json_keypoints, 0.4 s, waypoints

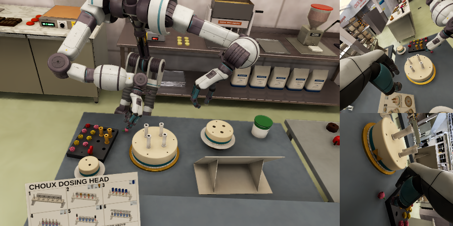R 465 160 80, 36 -43 -83, 76 65 0, 22, tips 22 29 153, 22 88 155, 9 54 93. L 492 561 374, 0 0 -100, -71 71 0, 28, tips 21 -34 153, 30 -82 155, 6 -82 155. Base. Camera 1443 704 1021, -76 -23 -61, -35 93 8
{"right": {"points": [421.6, 210.7, 179.5, 449.0, 146.2, 79.9, 480.7, 173.1, 79.9], "thumb": [21.6, 29.1, 153.5], "index": [22.3, 87.9, 154.8], "middle": [8.9, 54.4, 92.8]}, "left": {"points": [492.0, 561.3, 494.2, 474.6, 578.5, 374.3, 508.6, 544.3, 374.2], "thumb": [21.4, -33.7, 152.9], "index": [30.1, -82.3, 155.0], "middle": [5.7, -82.4, 154.6]}, "base": [0.0, 0.0, 0.000]}

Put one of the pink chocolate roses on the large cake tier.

{"right": {"points": [397.0, 218.2, 115.6, 437.0, 137.9, 33.1, 469.2, 164.8, 33.3], "thumb": [21.8, 29.2, 153.5], "index": [22.6, 88.0, 154.9], "middle": [8.9, 54.4, 92.9]}, "left": {"points": [491.9, 561.8, 494.1, 474.7, 578.8, 374.1, 508.6, 544.7, 374.0], "thumb": [21.0, -33.2, 152.8], "middle": [5.8, -82.6, 154.0]}}
